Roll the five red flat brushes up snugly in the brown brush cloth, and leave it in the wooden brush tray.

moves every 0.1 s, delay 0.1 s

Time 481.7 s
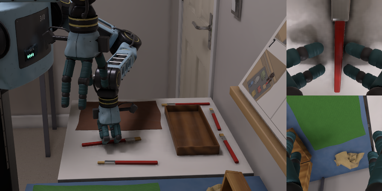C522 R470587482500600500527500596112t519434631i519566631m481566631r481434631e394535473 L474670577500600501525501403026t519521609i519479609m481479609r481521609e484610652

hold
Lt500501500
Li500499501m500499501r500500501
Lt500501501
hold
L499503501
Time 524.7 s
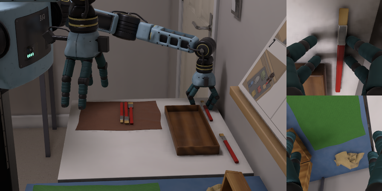C522 R470587482500600500527500596112t519434631i519566631m481566631r481434631e394534472 L556665647500600500600500508042t519525631i519467631m481470631r481526631e484596670

Lt500494500m500505500r500494500
Lt500494500m500505500r500494500
Lt500494500m500506500r500494500
Lt500494500r500494500
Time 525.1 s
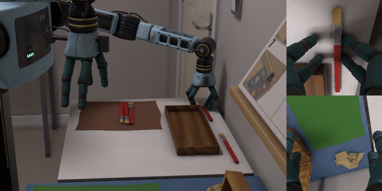C522 R470587482500600500527500596112t519434631i519566631m481566631r481434631e394534472 L556665647500600500600500508037t519520631i519466631m481472631r481520631e484596670

Lt500494500m500506500r500494500
Lt500494500m500506500r500494500
Lt500494500m500506500r500494500
Lt500494500m500506500r500494500
